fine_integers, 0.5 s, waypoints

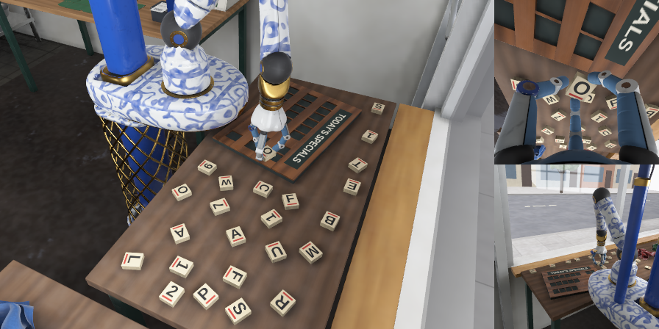R 364 -103 80, -6 -3 -100, 92 -39 -4, 38, tips 0 -22 145, 27 12 146, -27 12 146. Base. Camera 658 -837 777, -31 65 -69, 90 43 0
36374,-10319,8048,-26093,-17293,1036,3831,0,-2222,14479,2684,1245,14596,-2694,1242,14593,0,0,0

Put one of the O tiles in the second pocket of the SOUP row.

35854,4893,7836,-29575,-9127,1204,2331,0,-2247,14469,1928,1105,14414,-1937,1106,14412,-7,-6,0
